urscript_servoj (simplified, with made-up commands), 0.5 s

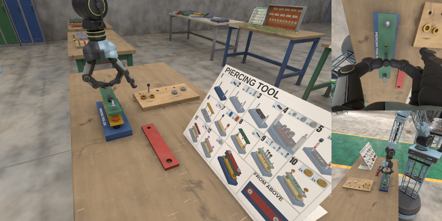R joints 17 38 -6 133 14 8 23, 492 -184 158, 2 -4 -100, 51 -86 4, 14, tips 0 -21 157, 30 95 176, 0 16 160, -30 98 176. Torso joints 735. Base. Camera -144 -483 471, 84 9 -54, 12 -99 1
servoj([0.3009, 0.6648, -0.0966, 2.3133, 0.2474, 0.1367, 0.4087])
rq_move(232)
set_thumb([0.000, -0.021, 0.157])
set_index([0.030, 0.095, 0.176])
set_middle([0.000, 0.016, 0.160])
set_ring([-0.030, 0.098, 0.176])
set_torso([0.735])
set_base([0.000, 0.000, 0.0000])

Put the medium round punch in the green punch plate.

servoj([0.3115, 0.6930, -0.0848, 2.3071, 0.2502, 0.1125, 0.4055])
rq_move(255)
set_thumb([0.000, -0.017, 0.156])
set_middle([0.000, 0.009, 0.157])
set_ring([-0.030, 0.098, 0.175])
set_base([0.000, 0.000, 0.0004])
